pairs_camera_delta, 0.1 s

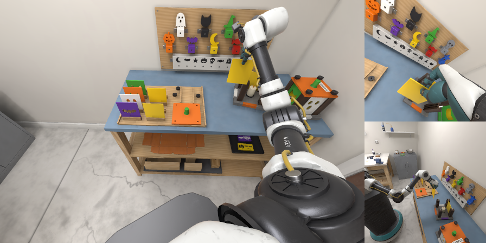R 283 -279 682, -1 58 82, 19 -80 57, 0, tips 15 40 123, 23 51 126, 7 52 124, -10 40 59, -21 38 54. Base. Head -29 49. Camera 642, 1 -63 -78

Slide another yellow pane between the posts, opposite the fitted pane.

position x=+56 y=-14 z=-3 rotation rx=-0.1 ry=+0.9 rz=+1.2 thumb thumb_x=+5 thumb_y=+32 thumb_z=-17 index index_x=-4 index_y=-20 index_z=-10 middle middle_x=-2 middle_y=-14 middle_z=-8 ring ring_x=+0 ring_y=+0 ring_z=+0 little little_x=+1 little_y=+0 little_z=+0 | base forward=+0 left=+0 turn_left=+0.0 | head pan=-0.1 tilt=-0.2
